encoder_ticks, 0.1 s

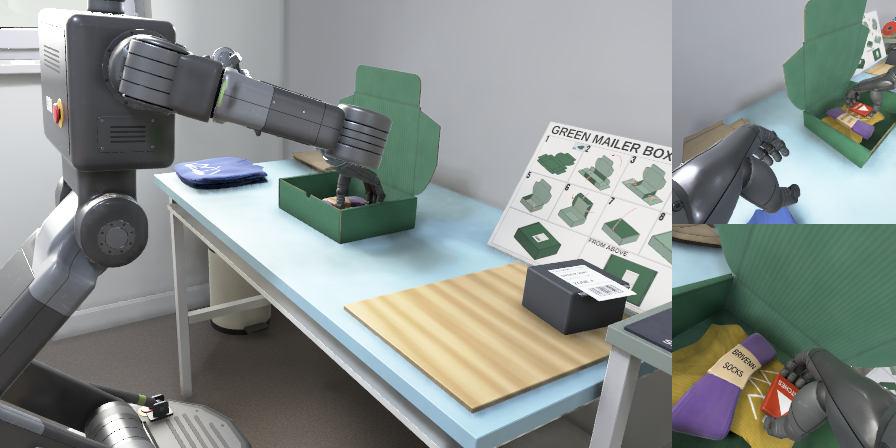R joints 76 24 -93 94 36 -72 81, 537 -46 794, 0 0 -100, 100 0 0, 60, tips 16 8 125, 21 82 125, 4 82 126, -13 80 122, -28 78 109. L joints 38 60 -22 96 90 -70 6, 492 311 918, -14 -41 -90, -95 33 0, 42, tips 15 -18 124, 21 -75 125, 4 -75 125, -12 -76 122, -28 -77 109. Torso joints 261. Base. Camera -265 -1150 1253, 53 78 -34, 84 -55 4
2912,2323,988,3119,2457,1232,2967,60,16,8,125,21,82,125,4,82,126,-13,80,122,-28,78,109,2476,2729,1801,3139,3067,1257,2112,42,15,-18,124,21,-75,125,4,-75,125,-12,-76,122,-28,-77,109,261,0,0,2048

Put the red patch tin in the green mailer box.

2911,2324,988,3119,2457,1232,2968,68,16,3,125,21,87,125,4,89,126,-13,87,122,-28,85,109,2476,2730,1801,3140,3067,1257,2112,42,15,-18,124,21,-75,125,4,-75,125,-12,-75,122,-28,-78,109,261,0,0,2048
